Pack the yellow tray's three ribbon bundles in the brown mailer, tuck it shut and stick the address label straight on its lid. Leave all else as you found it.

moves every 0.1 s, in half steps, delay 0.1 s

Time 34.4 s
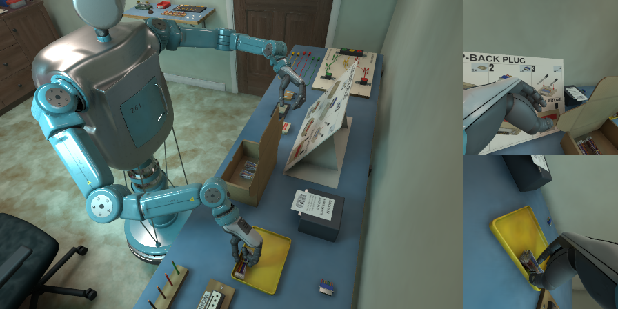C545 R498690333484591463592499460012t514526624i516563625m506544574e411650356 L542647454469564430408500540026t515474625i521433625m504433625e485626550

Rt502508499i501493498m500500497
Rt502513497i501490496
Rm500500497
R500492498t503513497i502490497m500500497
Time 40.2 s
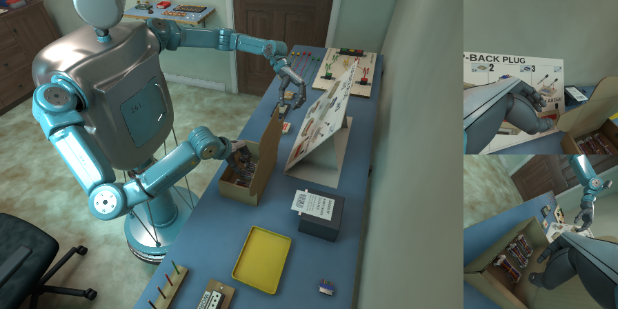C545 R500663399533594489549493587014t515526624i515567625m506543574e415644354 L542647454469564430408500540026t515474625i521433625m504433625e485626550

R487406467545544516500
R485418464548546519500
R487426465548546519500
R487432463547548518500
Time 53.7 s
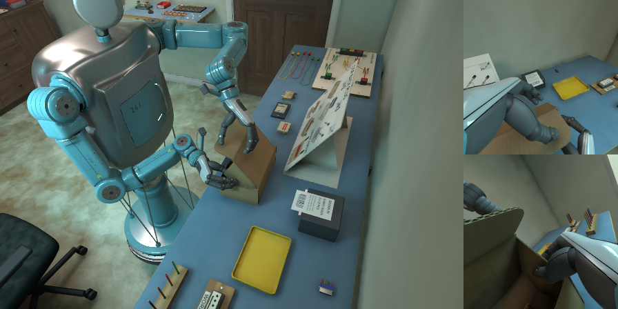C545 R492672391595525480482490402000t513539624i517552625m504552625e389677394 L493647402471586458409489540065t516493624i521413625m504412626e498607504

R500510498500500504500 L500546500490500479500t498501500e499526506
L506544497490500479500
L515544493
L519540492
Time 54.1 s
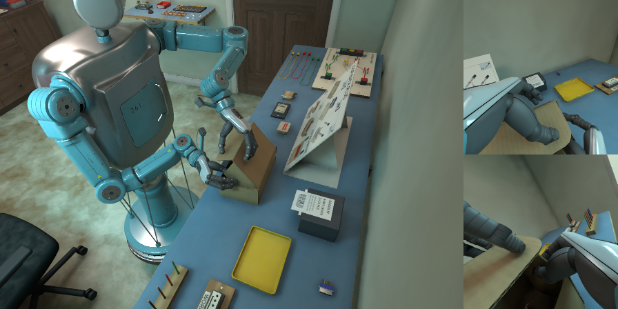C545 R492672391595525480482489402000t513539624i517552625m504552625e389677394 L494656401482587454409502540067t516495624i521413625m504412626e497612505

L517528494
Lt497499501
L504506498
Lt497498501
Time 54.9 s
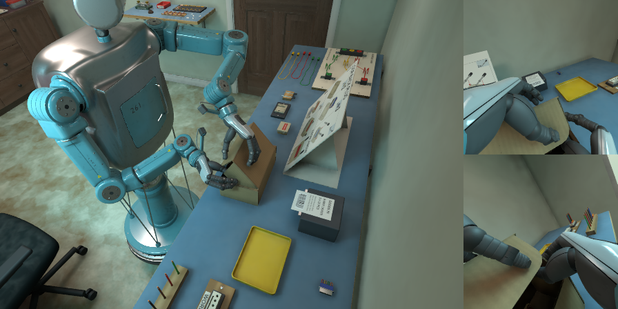C545 R492672391595525480482489402000t513539624i517552625m504552625e389677394 L496659401483587453408503539065t516498625i521418625m504416626e497615505

L510510501495496489500t499497500i500499500m500499500
L506510501495498487500t498490500i500498500m500497499
L506510501495498487500
L508506499495500486500t498491500i500502500m500502499
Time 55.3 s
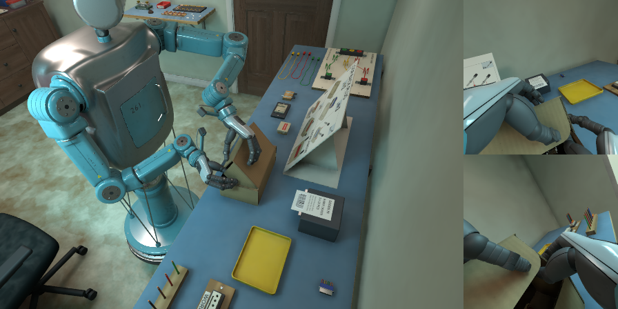C545 R492672391595525480482489402000t514539624i517552625m504552625e389677394 L497660401490586450408511537061t517495625i521420625m504417625e497617505

L508506499494500483500i500503500m500504500
L508506499492500479500t499493500i500504500m500504500e498510504
L506504499490498477500t498493500m500504500
L504502500492498481500t498493500i500504500m500504500
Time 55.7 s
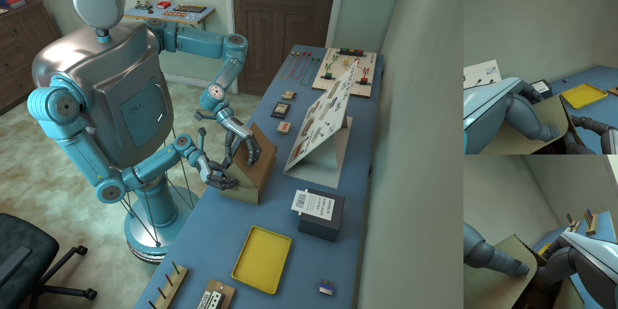C545 R492672391595525480482489402000t514539624i517552625m504552625e389677394 L499660400502584446410525536053t517491625i521424625m504421625e496619505

L504504500495500489500
L506504501498500496500t499493500i500504500m500503500
Lt498493499i500503499m500503500
Lt498493499i500503499m500503500
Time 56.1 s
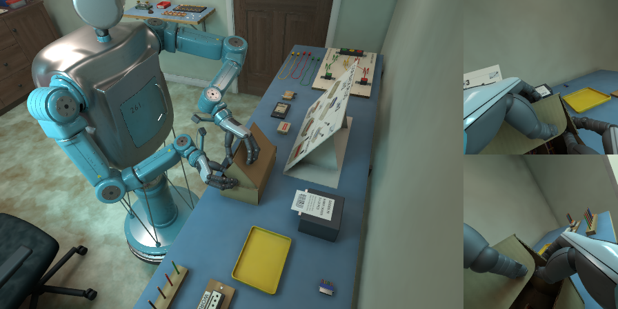C545 R492672391595525480482489402000t514539624i517552625m504552625e389677394 L498660400505583444411530536045t517487625i521428625m504425625e496621506

R500500500500500500500 L500500498500500500500t498493499i500503499m500503500
Li500503500m500503500
L502500500t499494500i500503500m500504500
R500502500 Lt499494500
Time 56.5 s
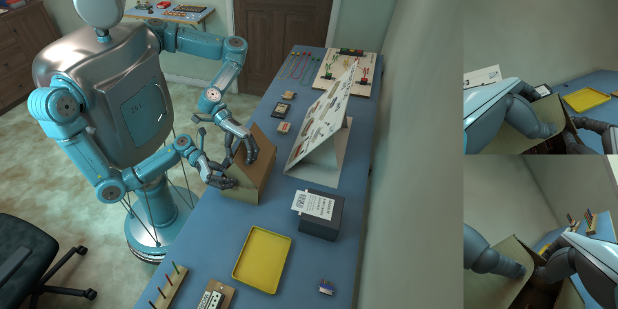C545 R492672391595525480482490402000t514539624i517552625m504552625e389677394 L498660400505583444411529536042t517485624i521430625m504426625e496621506

Lt499493499i500504499m500504499
Lt499492499m500505499
Lt499491499i500505500
Lt500491499i500505500m500505499
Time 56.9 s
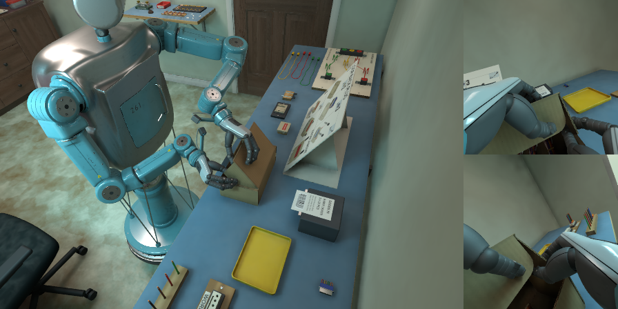C545 R492672391595525480482489402000t514539624i517552625m504552625e389677394 L499660400505583444411530536039t516483624i521431625m504428625e496621506

Lt500490499i500506499m500506499
Lt500494499i500504499m500504499
Lt500496499
Li500502499
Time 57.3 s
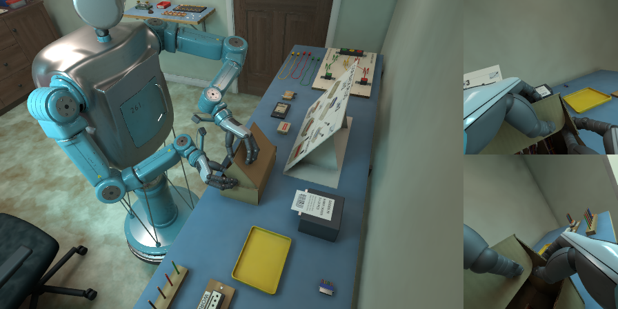C545 R492672391595525480482489402000t514539624i517552625m504552625e389677394 L499660400505583444411530536036t516481624i521432625m504428625e496621506

R502502498t498511496i502488495m500498499 Lt500499500i500501500m500503499
Rt499503499i501498499m500499500 Lt500499500
Rt500499500i500501500m500501500 Lt500499500i500501500
Rt500499500i499502500m500502500 Lt499499500i500501500m500503500
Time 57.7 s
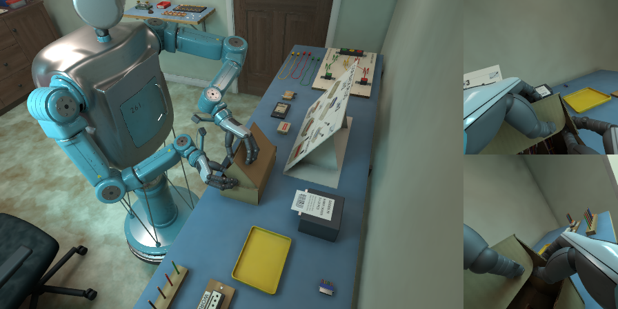C545 R492672391595525480482489402000t514537624i517554625m504552625e389677394 L499660400505583444411530536039t517483624i521430625m504428625e496621506

R500500500t500498500i499502500m500503500 Lt499499500
Rt500498500i499502500m500504501
R498500500t500493500i500508500m500510501 Lt499499500i500501500m500503499
R498500500t501489500i500513500m500514500
R490498501t501492500i502511500m500511500
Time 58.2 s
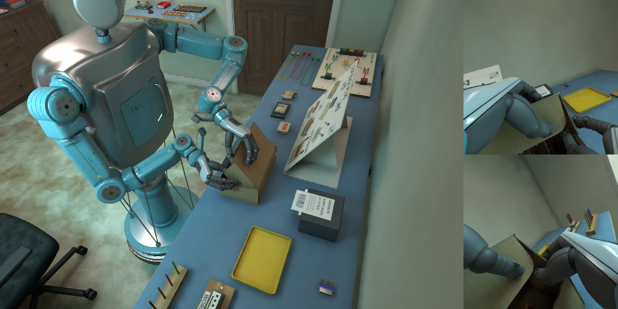C545 R492672391595525480482489402010t514533624i517558625m504558625e388677393 L499660400505583444411530536040t517484624i521430625m504428626e496621506

R469492505 Lm500502499
R449488503500496500500i503502500
R441484488500488500500i503500500
R442484471500476500500i502500500 Lt499498500
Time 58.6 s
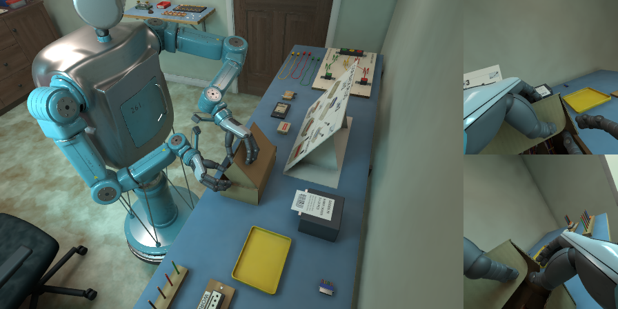C545 R484670391595525482484489402025t515527624i519567625m504567625e380677390 L499660400505583444411530536040t517484624i521430626m504427626e496621506

R448486453500466500500e416468392 L500504500499500494500m500503500
R455486446498462500500e419446374 L500508500495500489500t499497500i500502500
R467486441494464503500e433432377 L496514502493498485500
R491488447485468511500 L489520505492498481500m500503499
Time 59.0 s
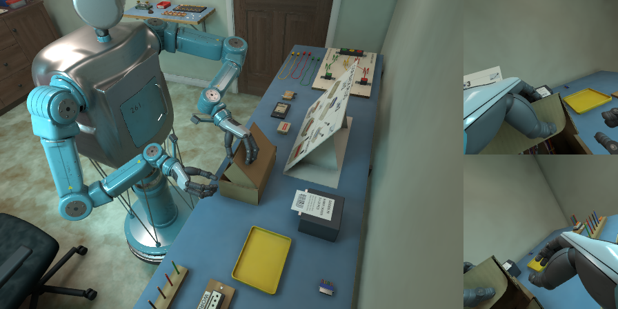C545 R474667383596526505508488401026t515526624i521567625m504567625e364667366 L499661400509581442413535535039t517484624i521431626m504428626e495623506

R543496468468476521500 L487524507490500477500t499498500i500501499
R585502490451482530500 L487526505490500475500m500502499
R600506503443484533500e600496481 L489526505490500475500t499499500
R594504505443484533500e598486481 L489526505490500475500e486532497
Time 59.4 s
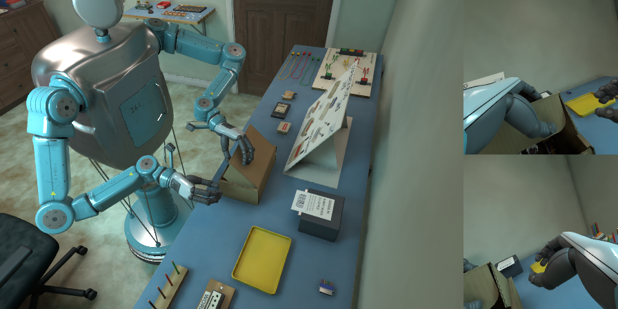C545 R484667378589544512528467410026t515527624i521567625m504567625e375663357 L496664401522575437420551532039t517484625i521431625m504428625e493630506

R588504504443482533500e594480487 L491526505490498475500t499497500e486530497
R586506506443482535500e591476492 L493524505490498477500t500495500i500502500m500503500e486528495
R586508506443482535500e595472497 L496522504492500481500i500503500e488526497
R590508508443484533500e596468503 L498516502495500487500
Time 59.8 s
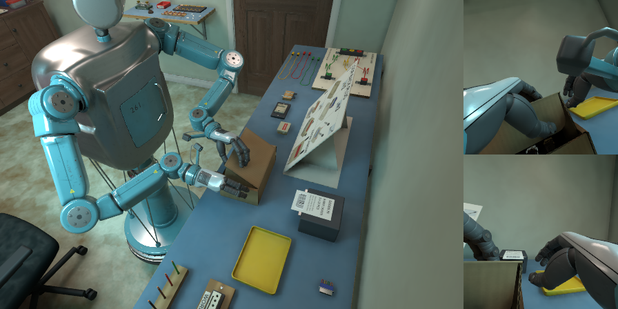C545 R502669378575566499549443434026t515527624i521567625m504567625e395658356 L494668402534565432430565528038t517483625i521431625m504428625e490636506

R594508507445484531500e597464511 Lt500498499i500502500
R592508507451484528500e593464519 Li499501500
R578508503464488523500e574470521 Lt500499500
R558506501477494514500e552478521 Lm500502499
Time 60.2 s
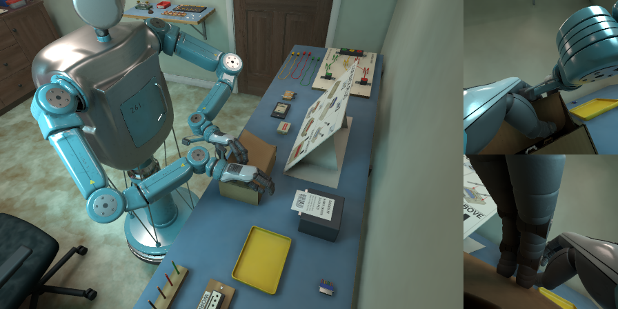C545 R520671379562576480568435464025t515527624i521567625m504567625e413651359 L494669402536563431433569527039t517484624i521431625m505428626e490637506

R530504499487498505500 L500504498500500500500t499498500i500501500
hold
R500502500 L500500500
hold
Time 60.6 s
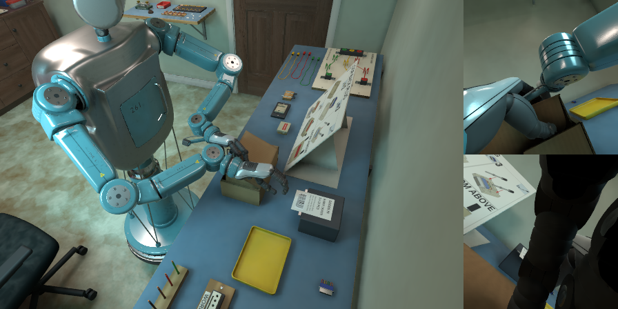C545 R526672379559577475571436471025t515527624i521567625m504567625e416649361 L494670402537563432432569527041t516485625i521430626m504428625e490637506

Lt501495500
Li500502499
R498500498
R492498495
R485494489 Lt501495499
R474490481500500500500
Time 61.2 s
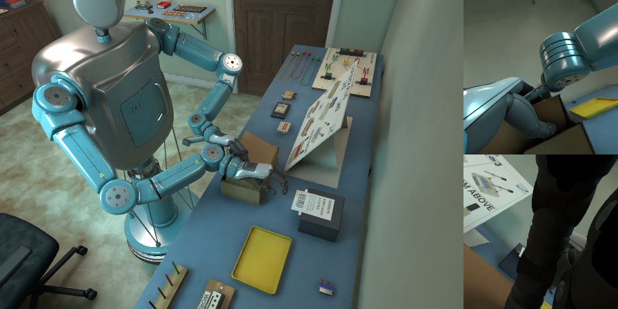C545 R525671378559577475571436470025t515527624i521567625m504567625e415649359 L494670402536563431432569527040t516485625i521431625m504428625e490637506

R466486475 Lt501494499m500503499
R458482472 Li500502500
R457480470 Lt502494500i500503500m500504500
R458480472 Lt502493499m500504499
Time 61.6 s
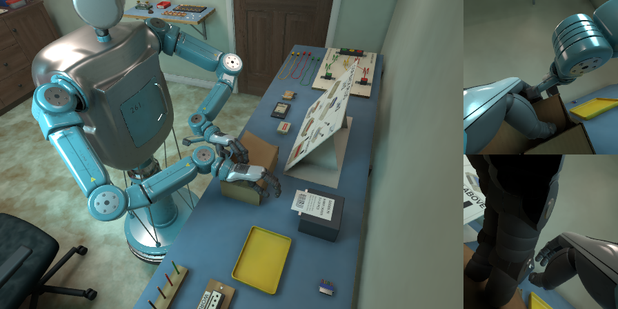C545 R517668373559577475571436470025t515527624i521567625m504567625e407648353 L494669402537563431433569527040t516484624i521431625m504428625e490637506

R466484477e471486469 Li500504499
R481492486 Lt501495499i500503499
Lt500497500i500502499
Lt499498500i500501500m500503500
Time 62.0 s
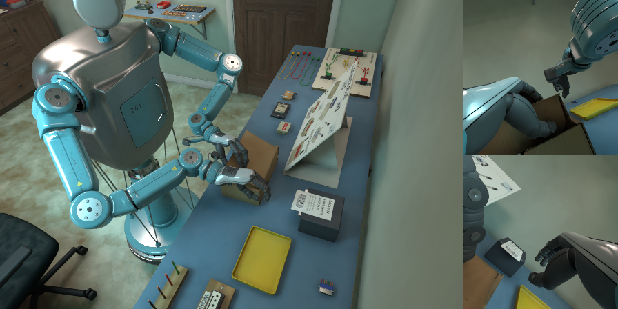C545 R512666369559577475571436470025t515527624i521567625m504567625e403646348 L494669402537563431433569527038t517483624i521431625m504428625e490637506

hold
hold
L500498500507502515500t500498500i500501500m500502499
L500494500512502527500t500499500m500501500
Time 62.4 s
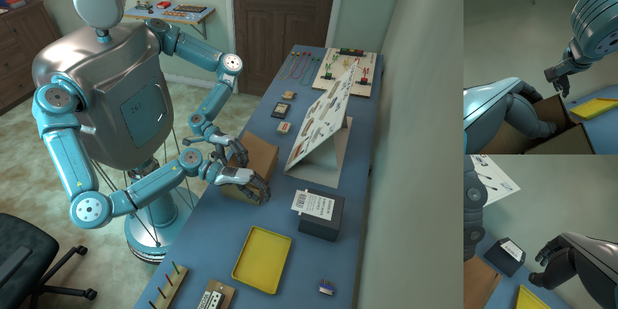C545 R512666369559577475571436470025t515527624i521567625m504567625e404646348 L494670402536564432432568527039t517483624i521430625m504427626e490636506

L498492502515502536500t501500500i500499500m500500499e515466507
L496494502515502536500t500501500m500499500e516464503
L496496502515500536500t500501500i500498500
L494498501515500534500t500501500i500498500m500501500
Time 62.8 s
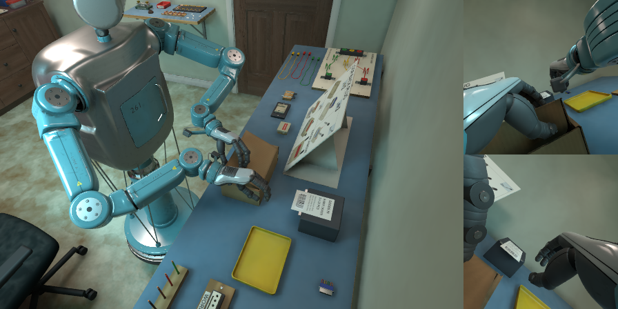C545 R512666369559577475571436470025t515527624i521567625m504567625e404646349 L493668403518577438418546534046t517487625i521429625m505422626e493630507

L492498501515500536500t500503500i500494500m500498499
L490500503517500536500t499508500i500487500m500492499e510468499
L491502505517500536500t499507500i500487500m499491498e510466497
L492506503517500536500t499503500m499494499e508472497
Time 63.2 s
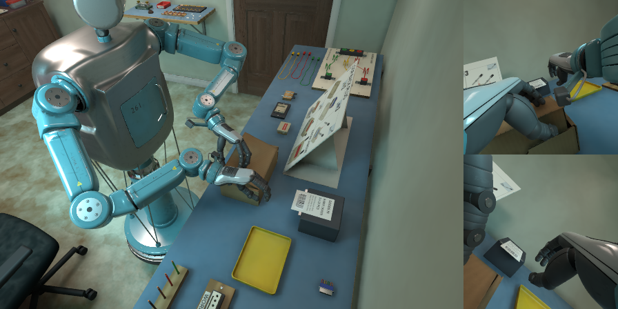C545 R512665369559577475571436470025t515527624i521567625m504567625e404646349 L491668404498585447410521538059t516492625i521420626m505415626e495624507

L498508502515500536500m499497499e506476499
L500508500513500533500t499499500m499500500
L500510502512500527500m499502500
L500512500510500523500
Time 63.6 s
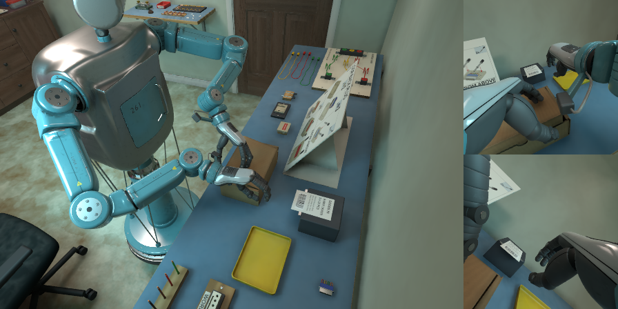C545 R512665369559577475571436470025t515527624i521567625m504567625e404646349 L489669404477586455408496539066t516493625i521414625m505408624e496620506

L500512500508500519500m498505501
L498512500507500513500m498506501
L498510500
L498510502m499504501
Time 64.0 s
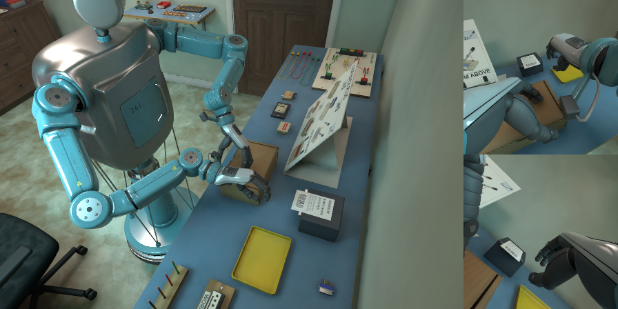C545 R512666369559577475571436470025t515527624i521567625m504567625e404646349 L489671405467585459409484538064t515493625i521414625m504412625e496619505

Lm500503500
hold
hold
L508490517497498506500
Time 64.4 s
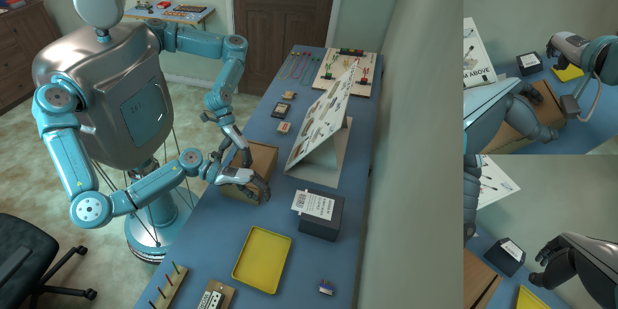C545 R512666369559577475571436470025t515527624i521567625m504567625e404646349 L489671405468585459409484538063t515493625i521414625m504414625e496619506

L519476538491498511500
L533468557487498513500m500499501
R504502502 L542474572485496515500e499490596
R519510510 L545480576487496513500e495484600
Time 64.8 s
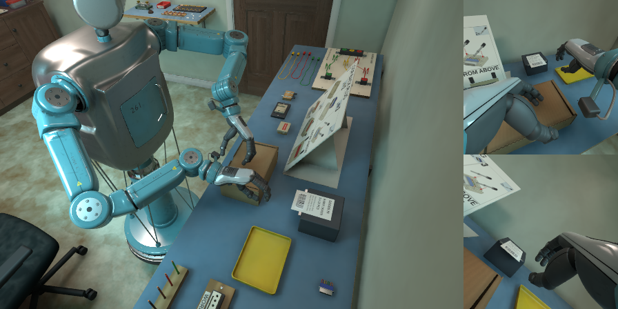C545 R512666369559577475571436470025t515527624i521567625m504567625e404646349 L494666415461579452410479538063t515493625i521414625m504415626e496618521

R536518521 L547484579489498511500m500499500
R553524531 L547488579491500507500
R561526536 L545490576493500505500
R555524533 L538492566
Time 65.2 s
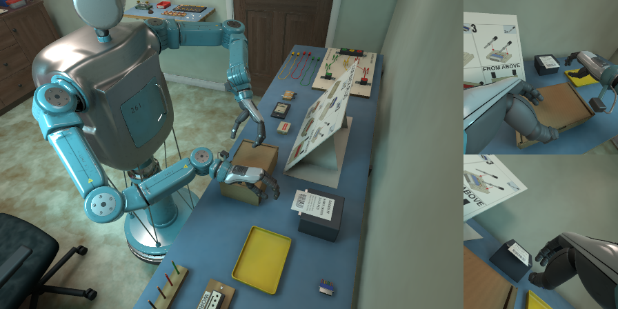C545 R522670375559577475571436470025t515527624i521567625m504567625e412649357 L504663432458573446411477539064t515493625i521414625m504414626e493615540

R542520526 L531494551498500502500
R523512512 L518498528
R508504505
hold
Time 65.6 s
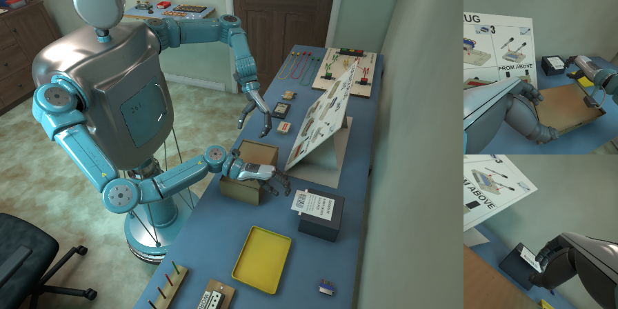C545 R528673378559577475571436470025t515527624i521567625m504567625e417650362 L508662438457572445411476539064t515493625i521414625m504414626e491614546

hold
L500500500
R506504497
R515510491
R523514490
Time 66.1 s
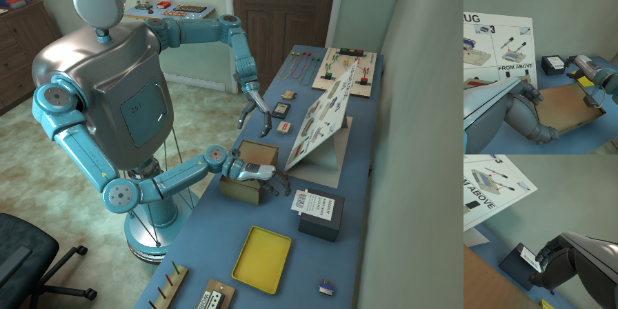C545 R528674378559577475571436470025t515527624i521567625m504567625e418650363 L508662438457572446411476539064t515493625i521414625m504414626e491614546

R523516490e517492510
R525514488
R531510487
R533506487
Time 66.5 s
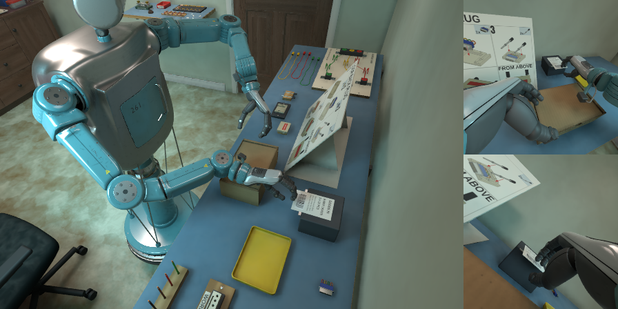C545 R534677376559577475571436470025t515527624i521567625m504567625e422648365 L508662438457572446411476539064t515493625i521414625m504414626e491614546

R531502487
R525498488
R521494490
R515490493
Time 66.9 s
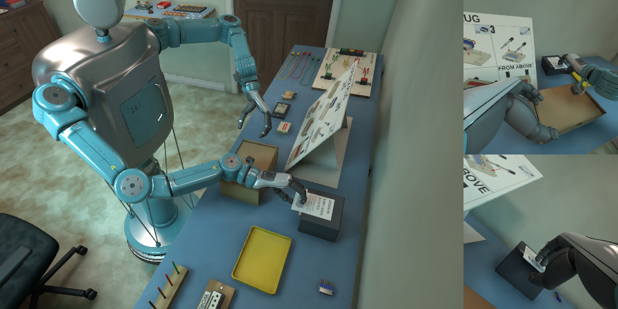C545 R540677373559577475571436471025t515527624i521567625m504567625e426646368 L508662438457572446411476539064t515493625i521414625m504414626e491614545

R506488497
R502484500
R500484500
R500488500
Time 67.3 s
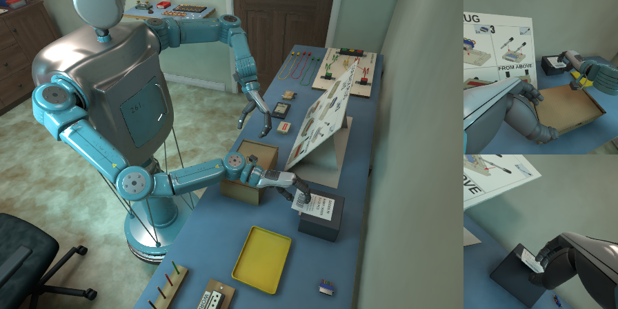C545 R541674373559577475571436470025t515527624i521567625m504567625e426645368 L508662438457572446411476539064t515493625i521414625m504414626e491614545

hold
hold
hold
Rt500504500i500495500m500496500
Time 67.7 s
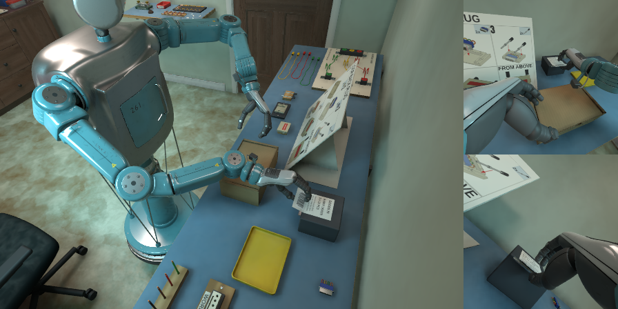C545 R541673373559577475571436470025t515527624i521567625m504567625e426645367 L508662438457572446411476539064t515493625i521414625m504414626e491614546

hold
Rt500504500i500495500m500495500
Rt500504500i500495500m500495500
Ri500495500m500495500
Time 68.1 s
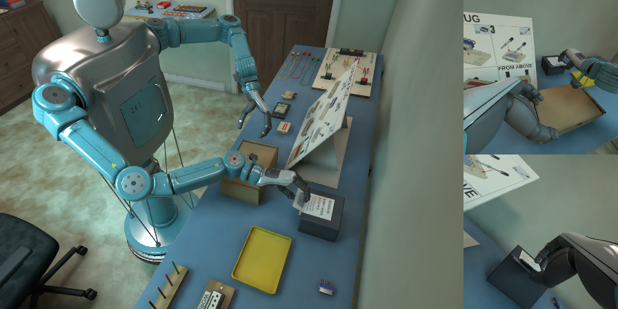C545 R541673373559577475571436470016t515531624i521561625m504562625e426645367 L508662438457572446411476539064t515493625i521414625m504414626e491614546

Rt500504500i500495500m500495500
Rt500504500i500494500m500495500
Rt500504500i500494500m500495500
Rt500504500i500494500m500495500
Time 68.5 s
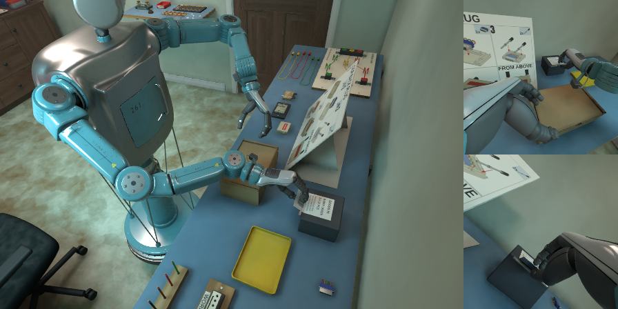C545 R541673373559577475571436470005t515535624i521555626m504556625e426645367 L508662438457572446411476539064t515493625i521414625m504414626e491614546

Rt500504500i500495500m500495500
Rt500504500
Rt500504500
Rt500506500m500500499
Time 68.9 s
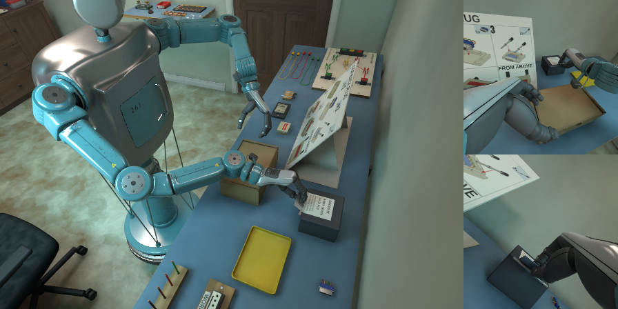C545 R541673373559577475571436470000t515537625i521551626m504552626e426645367 L508662438457572446411476539064t515493625i521414625m504414626e491614546

Rt500504498i500495498m500498499
Rt501507497i500492497m500497498
Rt501511495i499490496m500495498
R502488500t501513496i499493498m500497499
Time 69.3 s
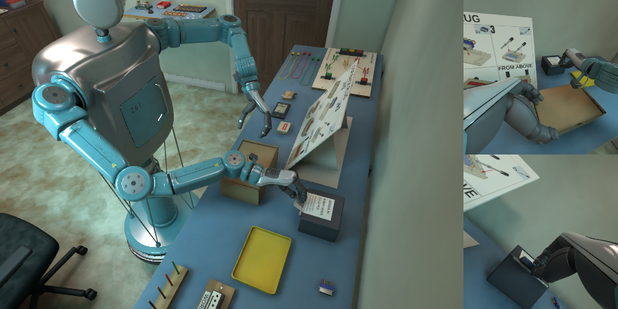C545 R541673372559577475571436470000t515537625i521548625m504550624e426645367 L508662438457572446411476539064t515493625i521414625m504414626e491614546

R504464500
R504438498t501513496m500499500e508472481
R504426498i499492497e510466477
R502422498500496500500t501510496m501497498e506466474
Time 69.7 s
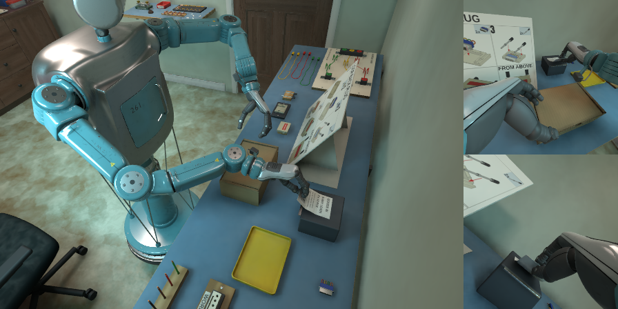C545 R542662372559577475571436470000t515539624i521550625m504551625e428640364 L508662438457572446411476539064t515493625i521414625m504414626e491614545

R500420502500490498500e499466472
R483432512501476492500e476476456
R457456534503454486500
R439482547503440484500
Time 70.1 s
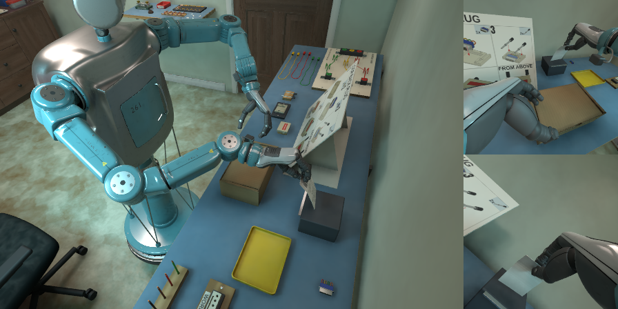C545 R539649376566574487572433483000t515538624i520549625m505550625e423636355 L508662438457572446411476539064t515493625i521414625m504414626e491614546

R437492548504434482500
R441500547504432482500
R446502545506432482500
R450502544506432482500
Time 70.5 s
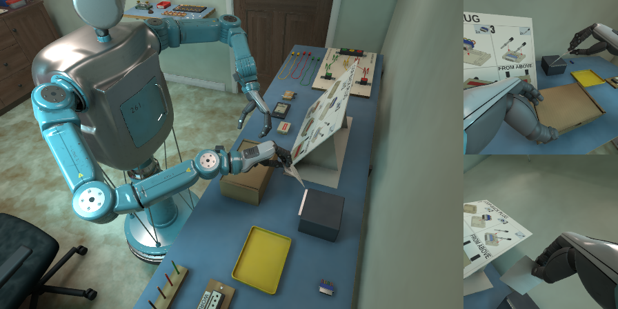C545 R526647387573565522563424514000t515538624i520549625m505550625e410635345 L508662438457572446411476539064t515493625i521414625m504414626e491614546

R452504540506432482500
R450504540506430482500
R450506544504430482500
R447506547503432484500
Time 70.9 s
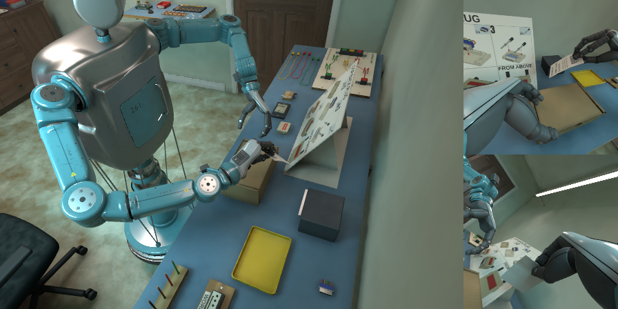C545 R516647397561554557540416537000t515538624i520549625m505550625e410631343 L508662438457572446411476539064t515493625i521414625m504414626e491614546

R445510551503436484500
R452518546503444486500
R465530535503458490500
R480528520501474494500
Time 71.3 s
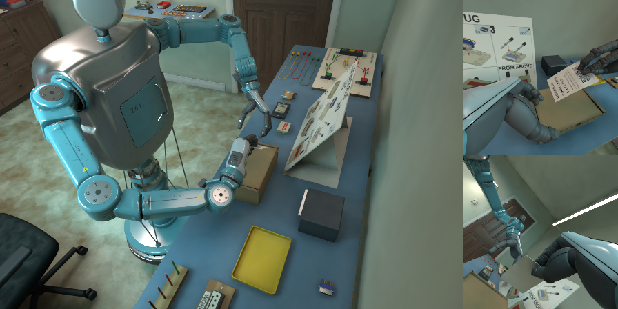C545 R505650406540548578515412545000t515538624i520549625m505550625e418632348 L508662438457572446411476539064t515493625i521414625m504414626e491614545

R491516509500488498500
hold
Rt502511497i500494498m500498500
hold
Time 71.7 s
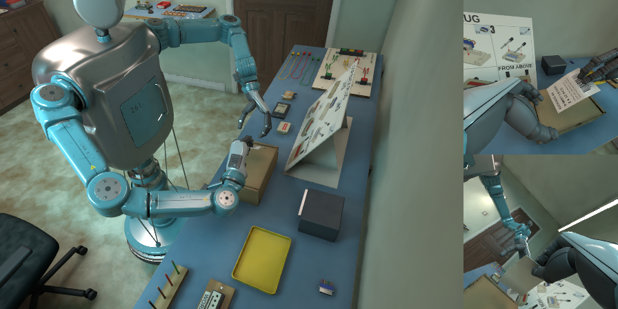C545 R504652407536547581512412546000t515538624i521549625m505551625e419633350 L508662438457572446411476539064t515493625i521414625m504414626e491614545

R500504500500502502500
R500516502503506508500
R500530502507510515500
R500536502507508513500t502511496m500497498 L497502494
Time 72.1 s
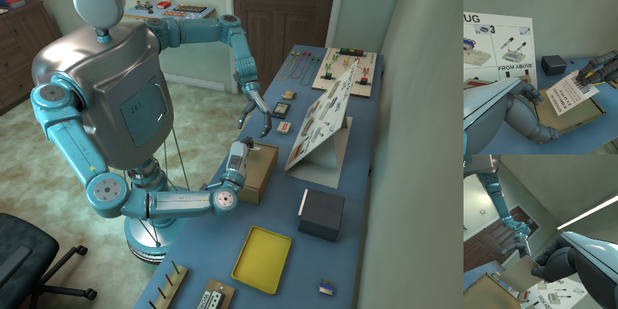C545 R504655408537547580518412543000t515539624i521549625m505551626e418635350 L508662438457572446411476539064t515493625i521414625m504414626e491614546

R500538498501504506500 L493504485
R499536494496502504500 L488508473
R495536489489500505500 L485510464e511506469
R493536487485500507500 L482510458e514504461
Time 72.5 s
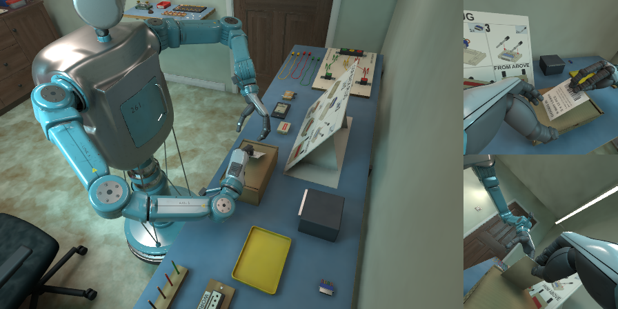C545 R503663407536551578523414545000t515539624i521549625m505551625e417637351 L505663433457572446411476539064t515493625i521414625m504414626e492615541

R495534487483500506500 L482512456
R497532490483500506500 L483518462
R497526492486500505500 L485520468
R496516496 L490522479
